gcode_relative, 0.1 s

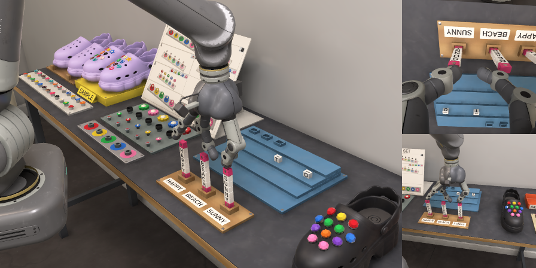R 499 -5 132, 0 0 -100, -39 92 0, 22, tips 0 -23 175, 30 124 157, 0 22 178, -30 124 157. Base. Camera 277 -920 666, 18 87 -45, 97 -23 -7

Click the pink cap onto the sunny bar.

G91 G1 X0.3 Y0.0 Z-3.5 A0.0 B0.0 C0.0 S23.3
